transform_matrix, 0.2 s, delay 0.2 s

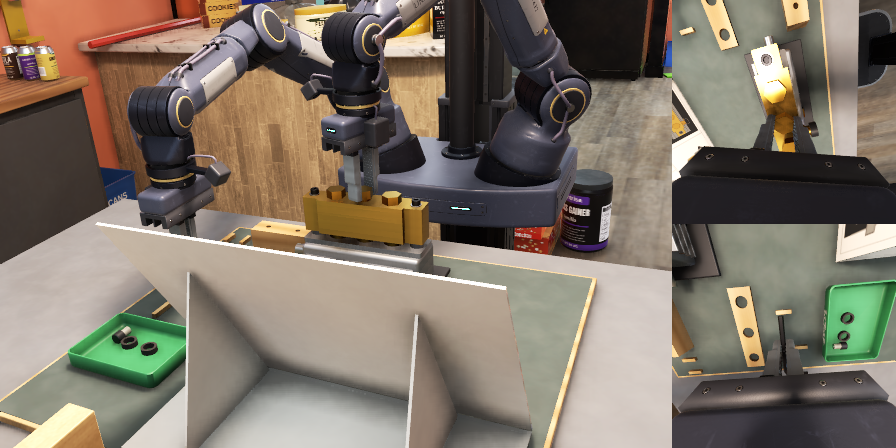R 667 -210 100, 0 0 -100, 100 1 0, 6. L 503 8 169, 0 0 -100, -95 32 0, 25. Base. Camera 1363 422 542, -80 -43 -41, -44 89 -8
right matrix: -0.005 1.000 0.003 0.667 1.000 0.005 -0.002 -0.210 -0.002 0.003 -1.000 0.100; gripper: 0.006
left matrix: -0.316 -0.949 0.001 0.503 -0.949 0.316 -0.002 0.008 0.001 -0.001 -1.000 0.169; gripper: 0.025
base: 0.000 0.000 0.000

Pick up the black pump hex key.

right matrix: -0.006 1.000 0.002 0.667 1.000 0.006 -0.002 -0.210 -0.002 0.002 -1.000 0.104; gripper: 0.000
left matrix: -0.948 -0.318 -0.002 0.503 -0.318 0.948 -0.001 0.008 0.002 0.000 -1.000 0.166; gripper: 0.000
